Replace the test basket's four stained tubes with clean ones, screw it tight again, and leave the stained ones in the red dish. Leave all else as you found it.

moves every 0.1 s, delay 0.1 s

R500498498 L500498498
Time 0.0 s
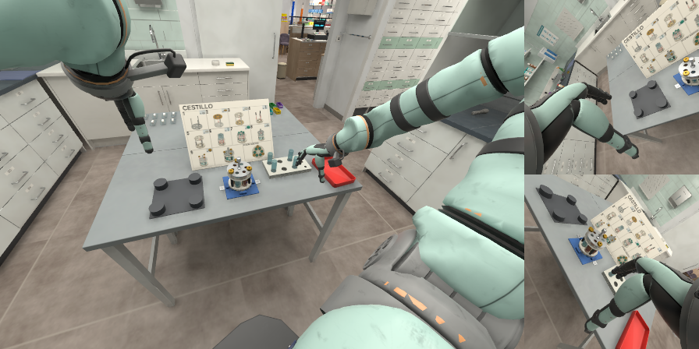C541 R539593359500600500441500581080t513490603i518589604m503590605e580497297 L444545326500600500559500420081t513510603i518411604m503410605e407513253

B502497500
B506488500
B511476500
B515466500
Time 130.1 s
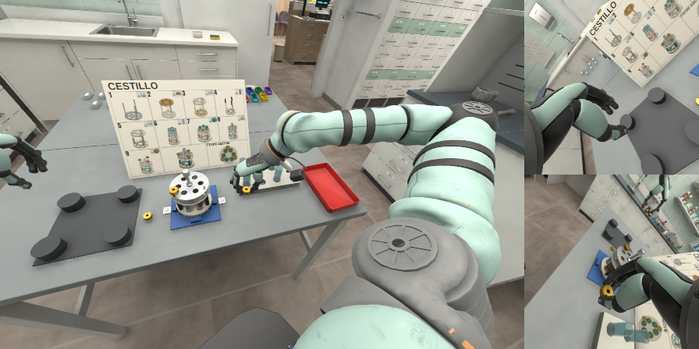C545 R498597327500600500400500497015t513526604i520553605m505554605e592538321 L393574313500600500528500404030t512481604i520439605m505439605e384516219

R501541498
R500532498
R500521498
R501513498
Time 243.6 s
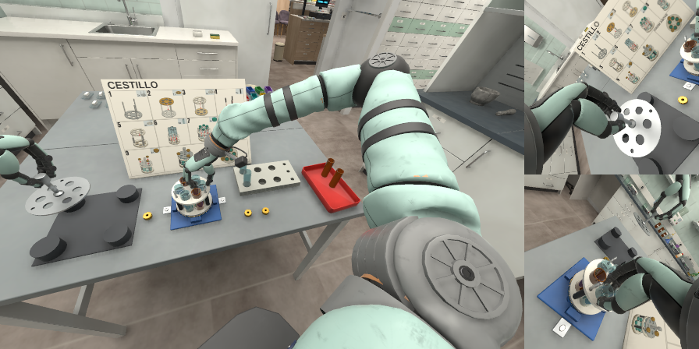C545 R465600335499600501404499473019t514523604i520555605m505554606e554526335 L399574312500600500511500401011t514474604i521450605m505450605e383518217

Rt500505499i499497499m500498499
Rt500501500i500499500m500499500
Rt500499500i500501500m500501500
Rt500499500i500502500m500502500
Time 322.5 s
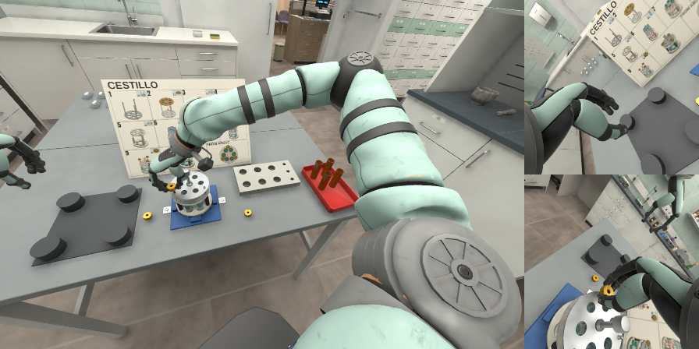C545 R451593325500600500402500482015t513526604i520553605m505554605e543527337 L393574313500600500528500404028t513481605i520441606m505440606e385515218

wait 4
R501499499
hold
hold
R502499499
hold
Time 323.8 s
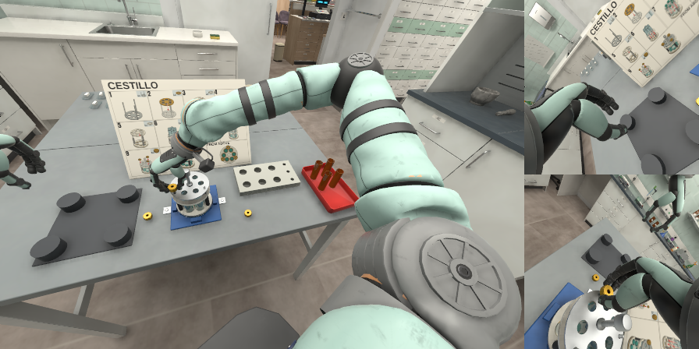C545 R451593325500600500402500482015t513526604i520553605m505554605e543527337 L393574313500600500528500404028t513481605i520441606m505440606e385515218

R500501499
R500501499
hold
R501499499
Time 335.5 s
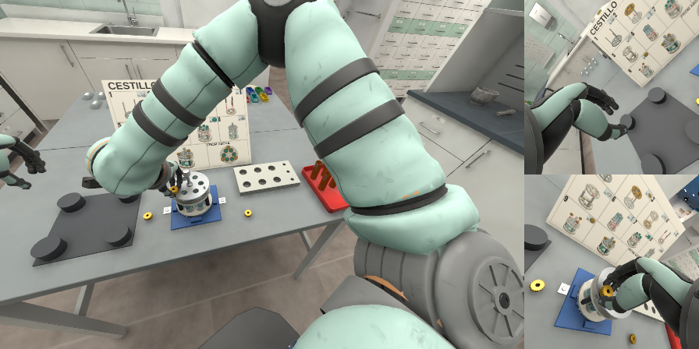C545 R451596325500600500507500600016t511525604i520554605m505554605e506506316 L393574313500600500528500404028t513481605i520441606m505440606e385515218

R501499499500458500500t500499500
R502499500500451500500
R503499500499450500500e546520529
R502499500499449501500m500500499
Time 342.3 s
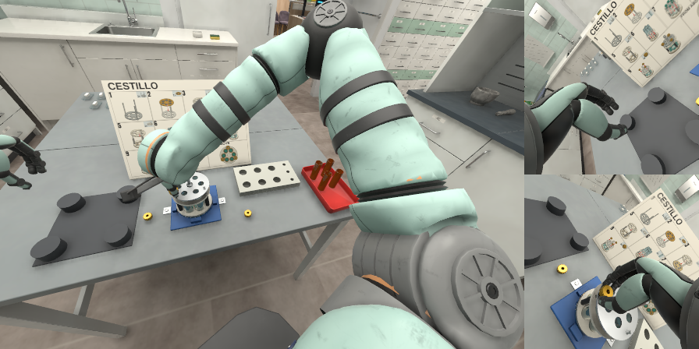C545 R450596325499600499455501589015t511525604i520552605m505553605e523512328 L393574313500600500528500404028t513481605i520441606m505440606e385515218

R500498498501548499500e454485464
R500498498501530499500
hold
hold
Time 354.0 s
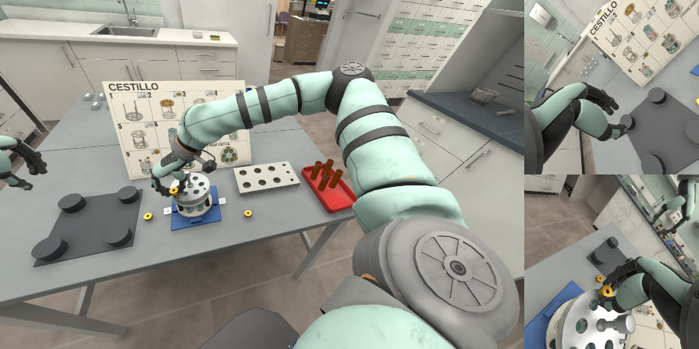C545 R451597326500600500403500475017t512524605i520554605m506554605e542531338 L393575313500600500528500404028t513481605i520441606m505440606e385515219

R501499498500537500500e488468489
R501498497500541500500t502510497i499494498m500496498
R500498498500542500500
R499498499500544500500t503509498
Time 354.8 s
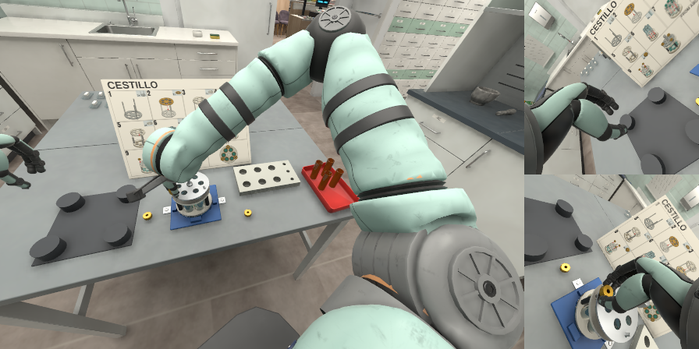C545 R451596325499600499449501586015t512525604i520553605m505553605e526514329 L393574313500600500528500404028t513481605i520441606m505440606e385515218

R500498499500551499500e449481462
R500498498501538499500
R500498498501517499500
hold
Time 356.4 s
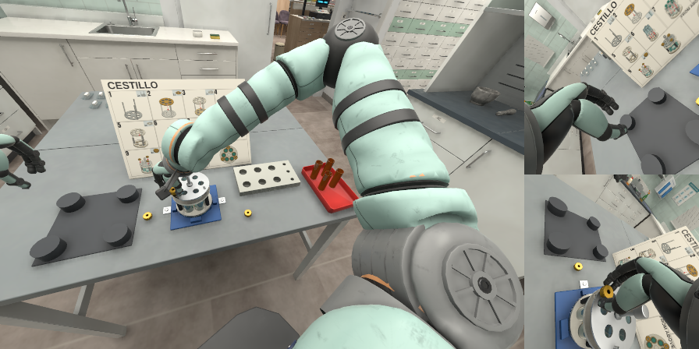C545 R451596325501600500411501546020t511523604i520555605m505556605e533517332 L393574313500600500528500404028t513481605i520441606m505440606e385515218

R500498500499458501500m501501500
R500498500499461501500i500501500e510529511
R500498500499464501500e511545515
R501499500499477501500
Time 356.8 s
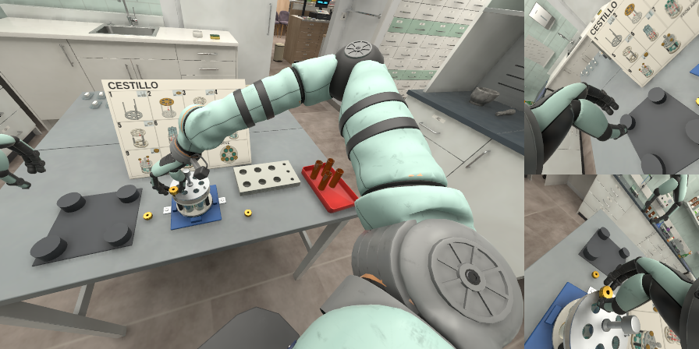C545 R451596325501600501401501486022t512522604i520556605m505557605e541523336 L393574313500600500528500404028t513481605i520441606m505440606e385515219

Rt501500500
hold
hold
hold
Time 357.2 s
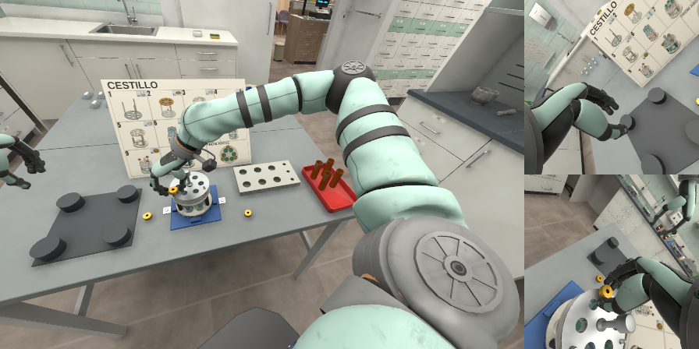C545 R451596325500600500404500472022t513522604i520557605m506557605e542531338 L393574313500600500528500404028t513481605i520441606m505440606e385515218

hold
R501499500t500505500i500496500m500495500
hold
Ri500496500m500495500
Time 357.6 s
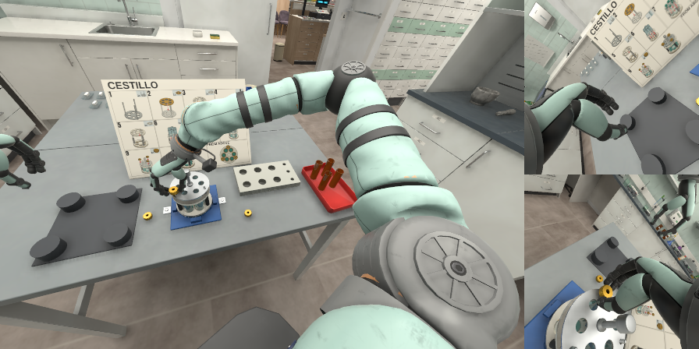C545 R451596325500600500404500472018t513524604i520555605m506555606e543531338 L393574313500600500528500404028t513481605i520441606m505440606e385515218

R500498499500504500500t500502499i499500500m500499499
R500499499500518500500t501507498i499498499m500497498e494478493
R501499498501533499500t501511497i499496499m499496498
R501498497500539499500t501509498i499497499m499497499
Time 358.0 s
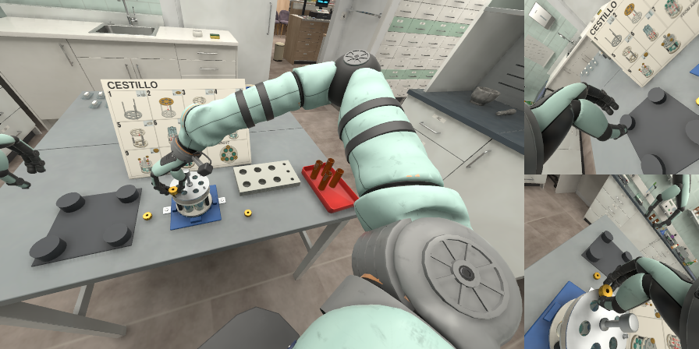C545 R451596325501600500400501491016t512525604i520554605m506553605e542526336 L393574312500600500528500404028t513481605i520441606m505440606e385515218

R501498497500541500500t502509498i499496499
R500498498501543501500m500496498
R499498499501547501500t503510497i499494498m500494498
R499498498500550500500
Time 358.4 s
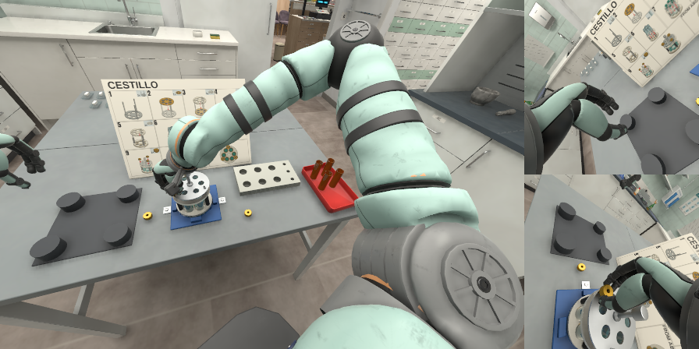C545 R451596325500600499415501552015t512526604i520554605m505553605e536517333 L393574313500600500528500404028t513481605i520441606m505440606e385515218

R499498498501551500500
R499498498501551500500e450481472
R499498498501551499500
R500497498501546499500i500496499m500496498e455484464
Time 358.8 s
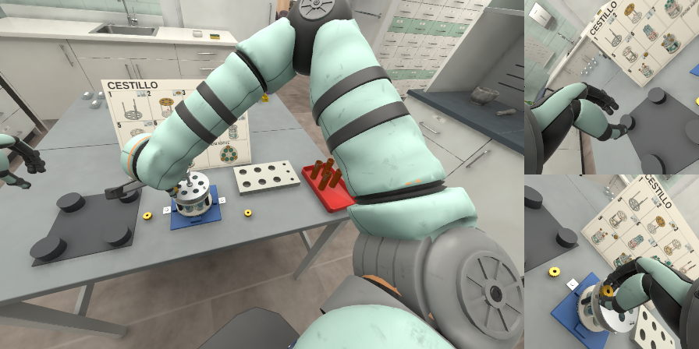C545 R451596325499600499475501597015t512525604i519553605m505552605e518511325 L393574313500600500528500404028t513481605i520441606m505440606e385515218

R500497498501527499500
hold
R501498499500502500500
R501498499
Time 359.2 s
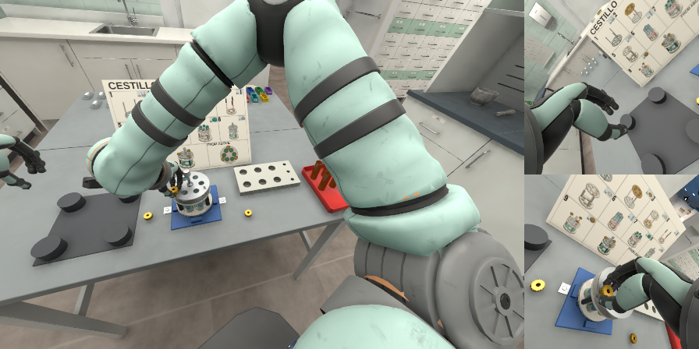C545 R451596325500600500509500600015t512526604i520553605m505553605e506506315 L393574313501600500528500404028t513481605i520441606m505440606e385515218

hold
Rt502507498i499497499m500496499
R500498499500499500500t501502500i500499500m500499500
R500498499500493500500t500499500i500501500m500501500
R501498499500475500500t500499500i500501500
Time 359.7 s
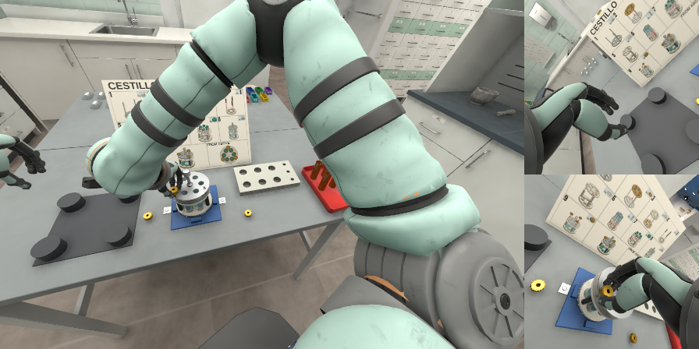C545 R450596325500600500508500600016t512525604i520554605m505554606e506506315 L393574313500600500528500404028t513481605i520441606m505440606e385515218

R501499499500458500500t500498500i500502500m500501500
R502499500500451500500m500500499
R503499500500449500500i500501500m500500499
R503499500500449501500
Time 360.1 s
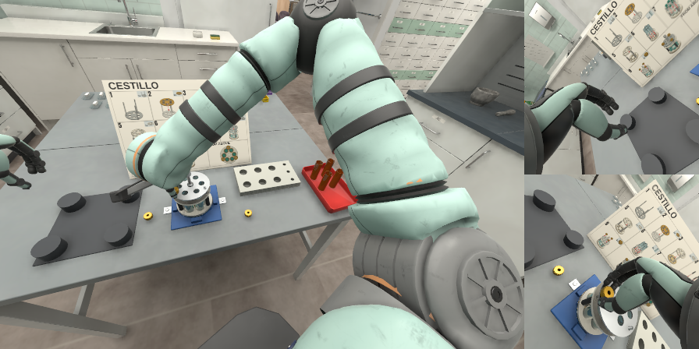C545 R450596325501600500448501585020t512523604i520556605m505556605e519510325 L393574313501600500528500404028t513481605i520441606m505440606e385515218

R502499500499450501500i500499500
R502499500499454500500e529512510
R501499500499458500500i499500500m500501500
R500498500500460501500t501499500i500501500
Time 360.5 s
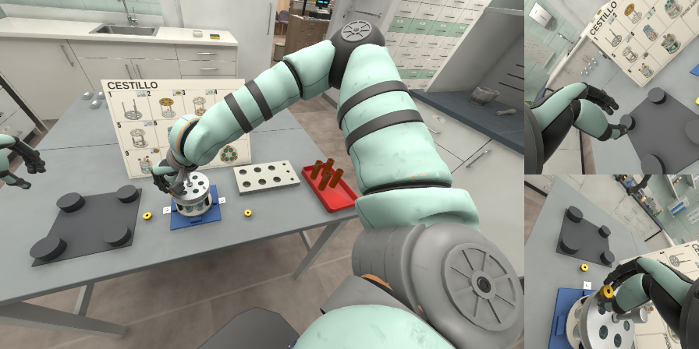C545 R451596325502600500404501529020t512523604i520556605m505556605e536517333 L393574313500600500528500404028t513481605i520441606m505440606e385515218

R499498500500462501500e513528512
R500498500499465501500e511544515
R502499500498477501500
R501499500499491501500
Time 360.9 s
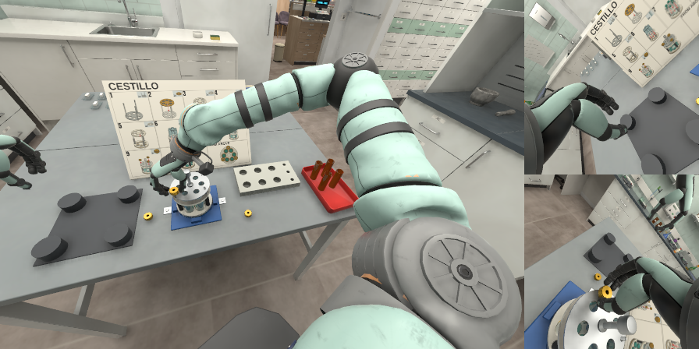C545 R451596326500600501403500476022t513522604i520556605m505557605e541527337 L393574313500600500528500404028t513481605i520441606m505440606e385515218

hold
hold
R501499498
hold
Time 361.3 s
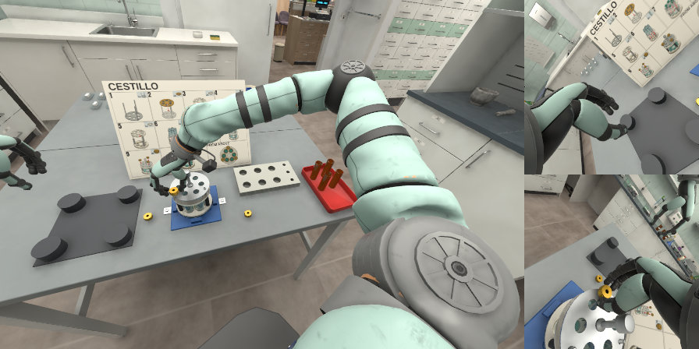C545 R450596326500600500404500472022t513522604i520556605m505557605e542530338 L393574313500600500528500404028t513481605i520441606m505440606e385515219

Rt500505500i500496500m501496500
hold
Ri500496500m500496500
R500498498500501500500t500502500i499499500m500501500
R500499499500509500500t501506498i499497499m500499499
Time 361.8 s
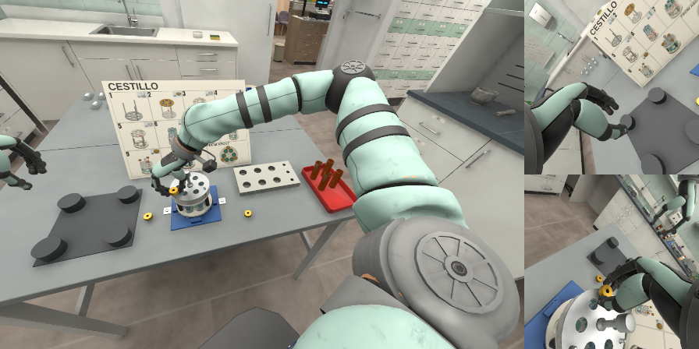C545 R451596326500600500404500472017t513524605i521554606m506554605e542530338 L393575313500600500528500404028t513481605i520441606m505440606e385515218

R500499499500524500500t501511496i499496498m500497498
R501499498500534499500t501509497m500497499e487466488
R501498497500539499500t502509498
R500498497500541500500t503509498i499495499
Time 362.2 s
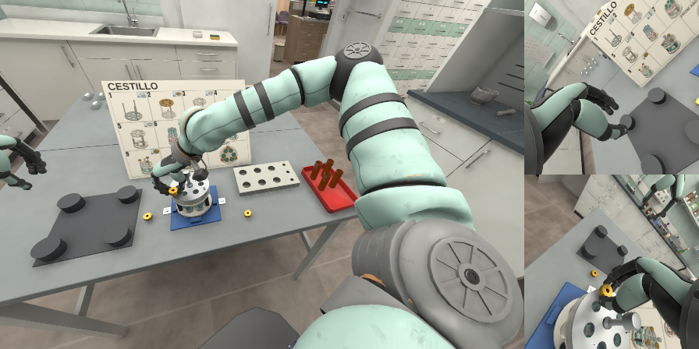C545 R450597326501600500400501503015t511526604i520554605m505553604e539521335 L393574313500600500528500404028t513481605i520441606m505440606e385515218

R499498498501544501500m500497499
R499497498501548501500
R499497498501550500500e458484483
R499498498501551500500
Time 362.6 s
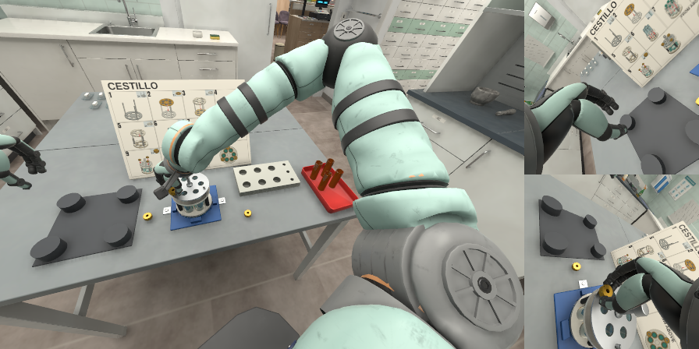C545 R451596325500600499424501565015t511526604i520554605m506553604e531516331 L393574313500600500528500404028t513481605i520441606m505440606e385515218

R499498498501551499500
R499498498501551499500e450482464
R499498498501541499500t505509498
R499497498501521500500
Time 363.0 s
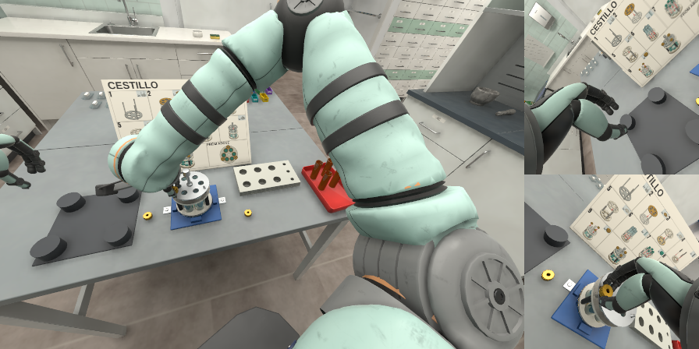C545 R451596325500600499491501600015t511526604i520554605m506553604e511508320 L393574313500600500528500404028t513481605i520441606m505440606e385515218

R500498499
hold
R501498499500500499500
hold
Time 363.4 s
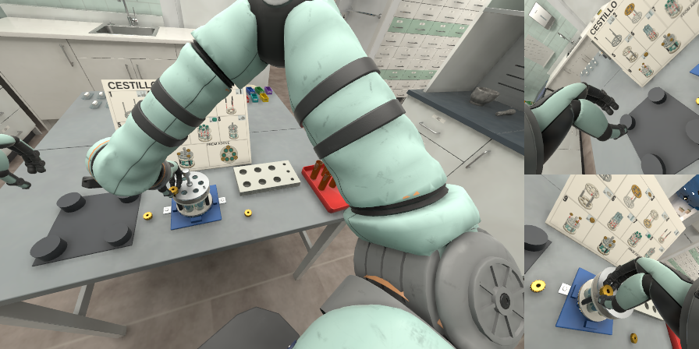C545 R450596325499600500509500600015t513526604i520554605m506554605e506506315 L393574313500600500528500404028t513481605i520441606m505440606e385515218

hold
R501498499500499500500t501505499i500498499m500497499
R501498499500495500500t500501500i500499500m500499500
R501498500500477500500t500499500i500501500m500501500
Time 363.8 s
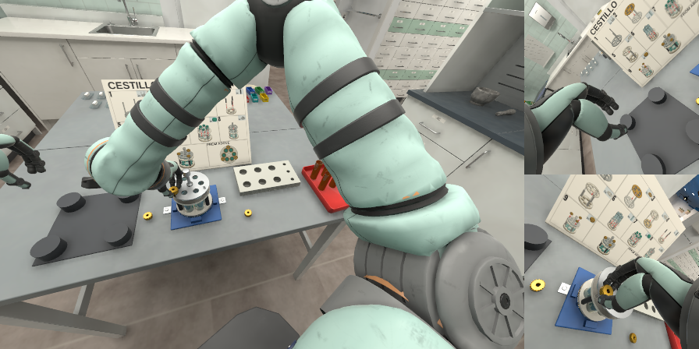C545 R451596325500600500509500600015t513526604i520554605m506554605e506506315 L393574313500600500528500404028t513481605i520441606m505440606e385515218

R501499500500459500500t500499500i500502500m500502500e533509526
R502499500500451501500t500498500
R502499499499450501500m500501500
R502499500499450500500
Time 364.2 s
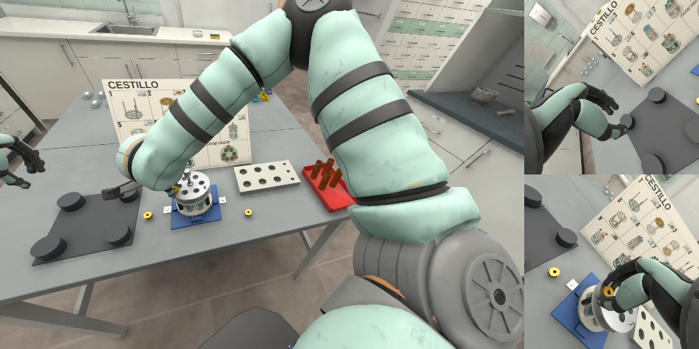C545 R451596325500600500458500591020t513524605i520556605m506556605e519509325 L393574313501600500528500404028t513481605i520441606m505440606e385515218

R502499500500450500500e540519519
R502499500500453501500
R502499500499457501500
R501499500499460500500
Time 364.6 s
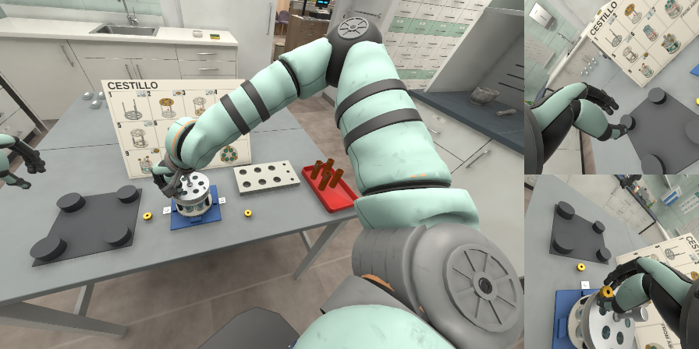C545 R451596325501600500408501538021t513523605i520556605m506557605e536517332 L393574313500600500528500404028t513481605i520441606m505440606e385515218

R499499500500462501500t500499500e510524510
R499498500499464501500e512544516 Le500502503
R501499500498475501500
hold
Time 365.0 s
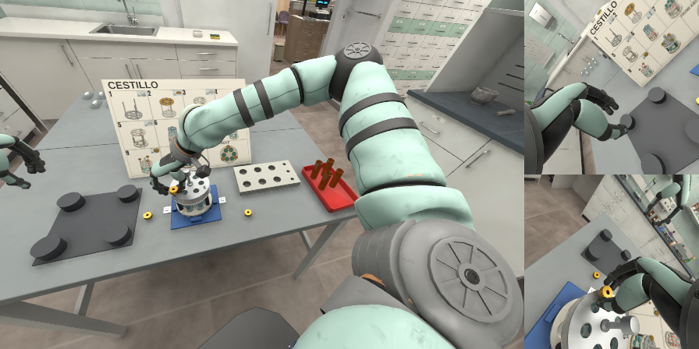C545 R451596325501600501402501481022t513522605i520556605m506557605e541526337 L393574313500600500528500404028t513481605i520441606m505440606e385515219

R501499498500498500500
hold
Rt500502500i500499500m500499500
Rt500505500i500495500m500495500
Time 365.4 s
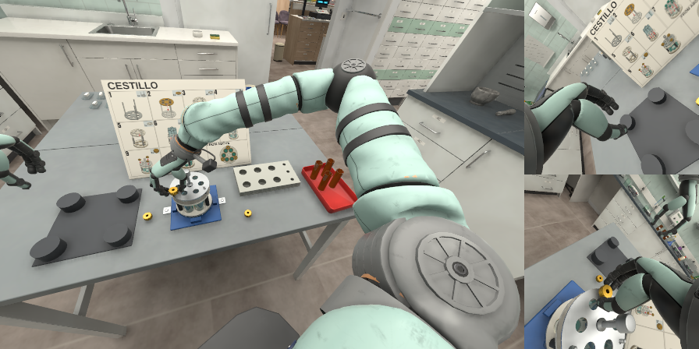C545 R451596325500600500404500472022t513522605i520556605m506557605e542530337 L393574313500600500528500404028t513481605i520441606m505440606e385515218

hold
R501498500500501500500t500502500i499500500m500500499
R500498499500502500500t500506498i499499499m500500499
R500499499500514500500t500510497i499497498m500497498
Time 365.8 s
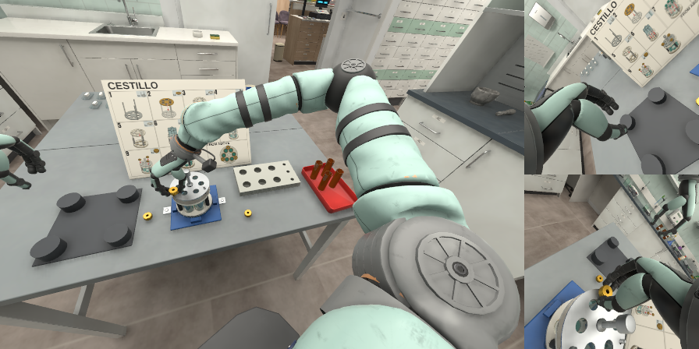C545 R451596325500600500404500473017t513524605i520554606m506554605e542530337 L393574313500600500528500404028t513481605i520441606m505440606e385515218

R500499499500530500500i499496499e490467489
R501498498500537500500t501510497i499495499m500496499
R501498497500540500500
R500498498500542500500i499494498
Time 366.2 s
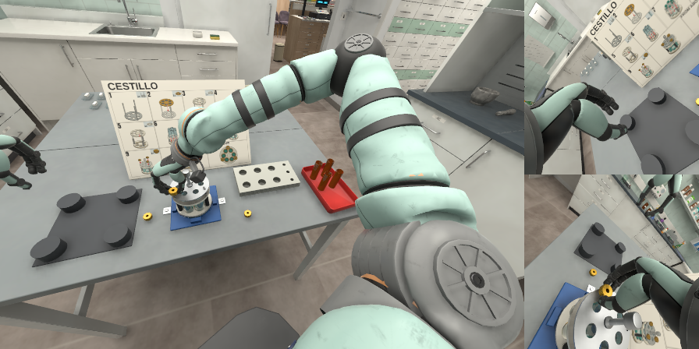C545 R451596326501600500400501509015t512526604i520554605m506554604e539519334 L393574313500600500528500404028t513481605i520441606m505440606e385515218

R499498499500545500500t503509498m499495499
R499498498501549500500
R499498498501551500500
R499498498501551500500
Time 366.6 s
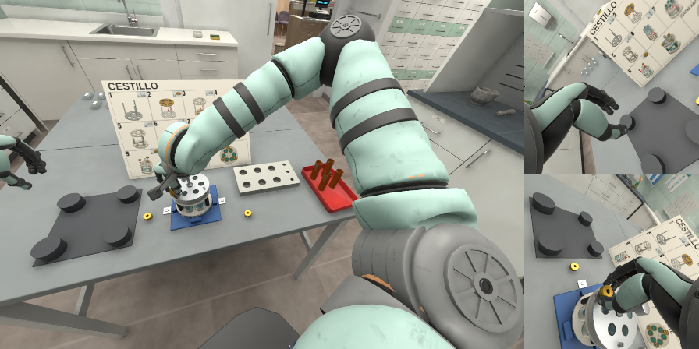C545 R450596325500600499429501570015t511525604i520553605m505553605e529515331 L393574313500600500528500404028t513481605i520441606m505440606e385515218

R500498498501551499500t504511497i500496499m500497498
R500498498501550499500
R500498498501534499500
R500498499501513499500
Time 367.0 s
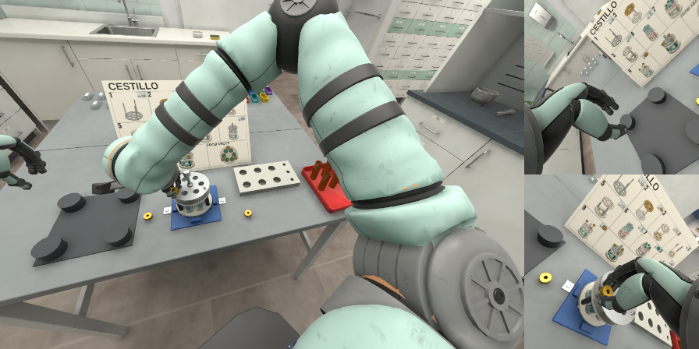C545 R450596326499600499498501600015t512525604i520553605m505553604e510509320 L393574313500600500528500404028t513481605i520441606m505440606e385515219

R501498499
hold
Rt502508498i499496499
Rt501503499i500498499m500498499
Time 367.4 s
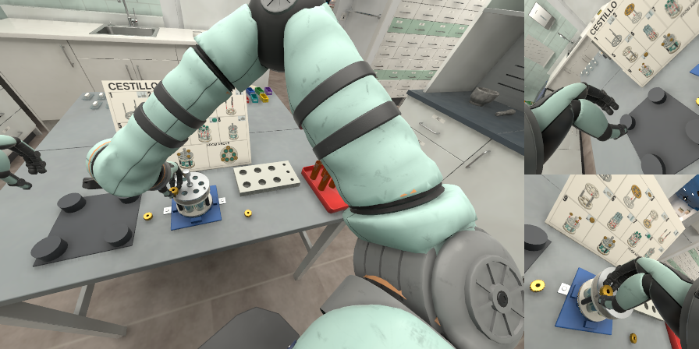C545 R450596325500600500509500600015t512526604i520553605m505554604e506508317 L393574313500600500528500404028t513481605i520441606m505440606e385515219

R500498499500497500500t500499500i500501500m500501500
R501498499500481500500t500499500m500501500
R501499499499462500500t500498500i500502500m500502500
R502499500499452500500
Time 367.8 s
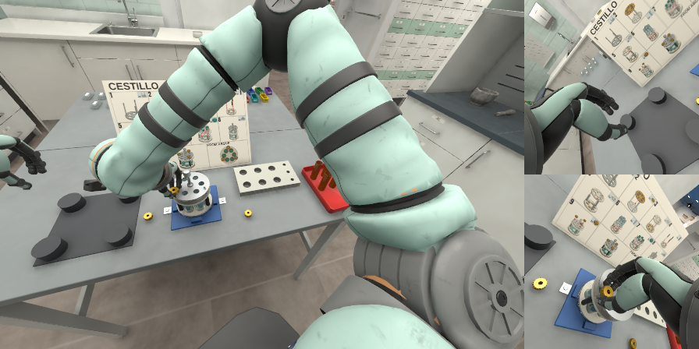C545 R450596325500600500497500600018t512524604i520554605m505556605e509508319 L393574313501600500528500404028t513481605i520441606m505440606e385515219

R503499500500450500500i500501500e546519529
R503499500500449501500
R502499500500449501500t500499500m500499500
R502498500500452501500e533513511
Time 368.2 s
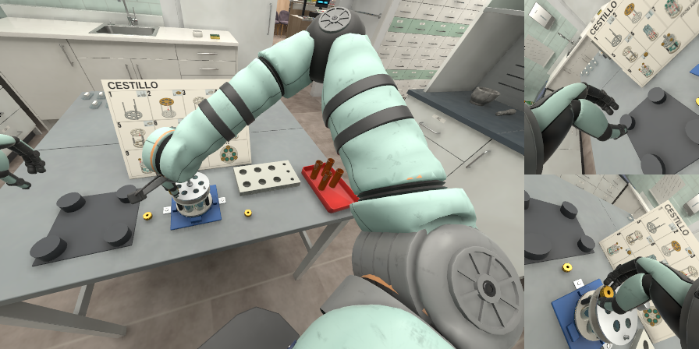C545 R450596325501600500430501571020t512523604i520555605m505557605e528515331 L393574313500600500528500404028t513481605i520441606m505440606e385515218

R502499500499456500500
R501499500499458500500i500501500m500501500
R499499501499460501500e512527511
R499498500499462501500e511545515
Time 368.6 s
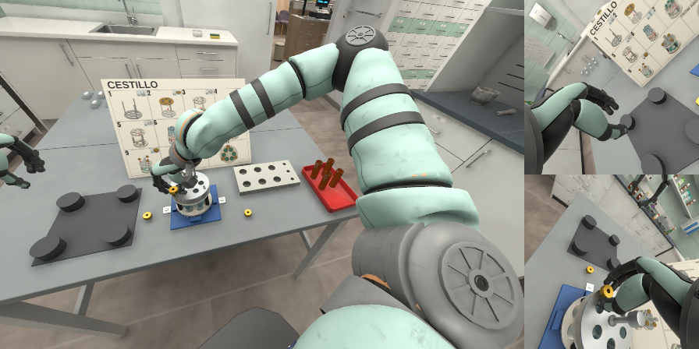C545 R451596325501600501400501510021t512522604i520556605m505556605e539519334 L393574313500600500528500404028t513481605i520441606m505440606e385515218

R501498500499474501500
Rt501500500
hold
hold
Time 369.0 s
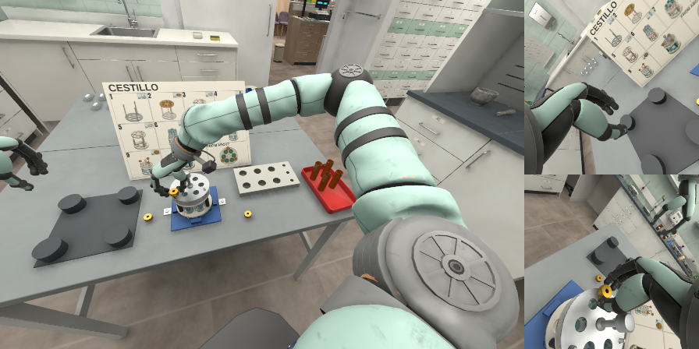C545 R450597326500600500404500472022t512522604i520556605m505557605e542532338 L393575313500600500528500404028t513481605i520441606m505440606e384516218

hold
Rt500501500
Rt500505500i500496500m501496500
R501499499
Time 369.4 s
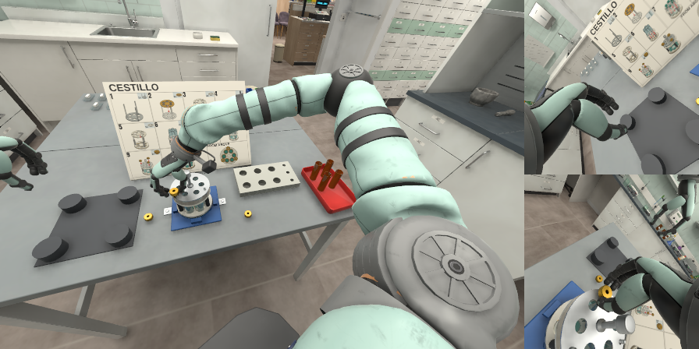C545 R450597326500600500404500472021t513522604i520556605m505557605e542532338 L393575313500600500528500404028t513481605i520441606m505440606e385516219

R501499499500504500500t500499500m500496500
R500499499500518500500t500502499i499500500m500501500
R501499498500533499500t500507498i499499499m500499499e490468490
R502498497500539499500t501511497i499497499m500497498
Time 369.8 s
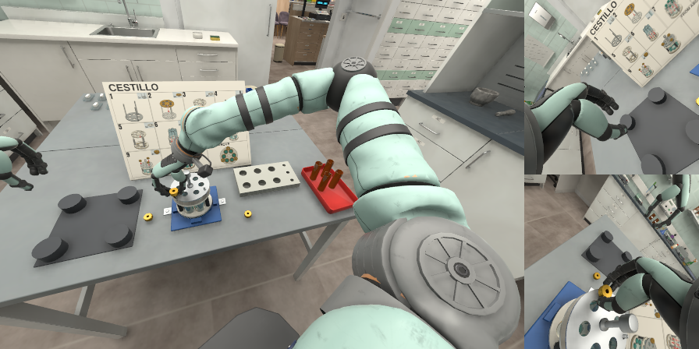C545 R450597326501600500400501491018t512524604i520554605m505554605e542529337 L393575313500600500528500404028t513481605i520441606m505440606e385516219

R501498498500542500500i499496499
R499497499501545501500m500495499
R499498499501548501500i499496499
R499498498501550500500e459484485
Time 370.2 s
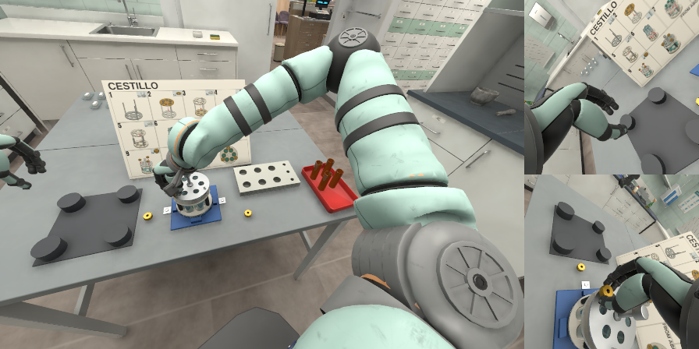C545 R451596325500600499416501554015t512526604i520554605m506554605e536519334 L393574313500600500528500404028t513481605i520441606m505440606e385515218

R499498498501551499500t502509498
R499498499501551499500
R500498499501551499500e450479465
R500497498501545499500
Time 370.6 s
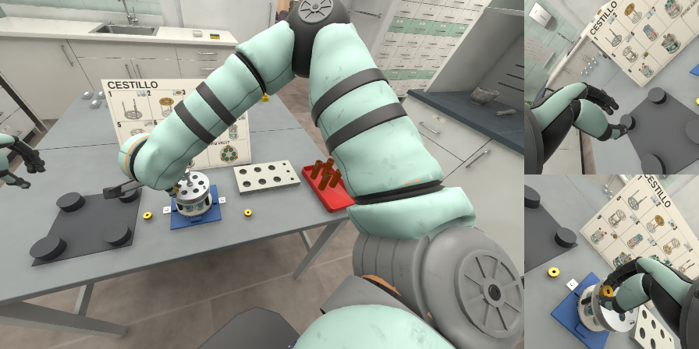C545 R451596325500600499477501597015t512525604i519553605m506553605e518512325 L393574313500600500528500404028t513481605i520441606m505440606e385515218

R500497498501526499500
hold
hold
R501498499500500500500t504509497m499495497
